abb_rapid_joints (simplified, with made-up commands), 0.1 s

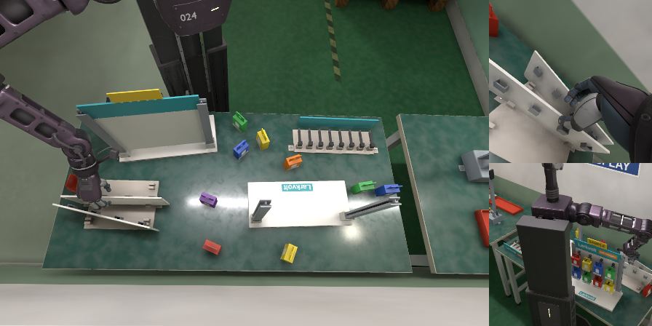R joints 14 83 -78 105 -13 -37 121, 300 -426 149, 0 0 -100, 91 -42 0, 26, tips 12 19 104, 20 58 105, 5 58 105, -9 33 55, -18 33 50. Torso joints 823. Base. Camera 615 -139 920, -30 18 -94, 41 91 4
MoveAbsJ [14.4,83.2,-77.8,105.2,-13.0,-37.4,121.4], v10, fine, tool0;
g_MoveTo 26.0;
Set_thumb [12.4,19.5,104.2];
Set_index [20.3,58.0,105.1];
Set_middle [5.3,58.2,105.2];
Set_ring [-8.5,33.3,55.4];
Set_little [-18.2,32.8,50.1];
Set_torso [823.3];
Set_base [0.0,0.0,0.0];

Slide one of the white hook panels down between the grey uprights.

MoveAbsJ [14.3,82.7,-77.8,104.6,-13.3,-37.3,121.6], v30, fine, tool0;
g_MoveTo 20.4;
Set_thumb [12.9,24.2,103.3];
Set_index [19.8,56.1,104.6];
Set_middle [5.3,54.9,104.3];
Set_ring [-8.5,34.3,54.9];
Set_little [-18.0,32.8,50.1];
Set_base [0.1,0.1,0.0];
